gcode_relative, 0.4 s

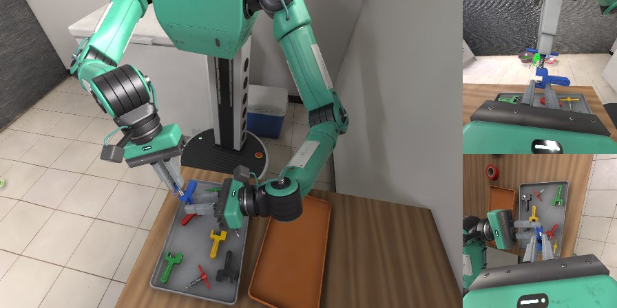R 661 204 990, 13 37 -92, 41 -86 -29, 10. L 664 238 922, 26 -92 -29, -95 -20 -23, 20. Camera 876 428 1408, -60 -26 -76, -38 93 -1

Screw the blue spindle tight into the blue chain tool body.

T1 G91 G1 X-0.1 Y-0.2 Z-0.2 A1.1 B9.4 C-22.8 S50.8
T2 G91 G1 X0.0 Y0.0 Z0.0 A0.0 B0.0 C0.0 S0.4
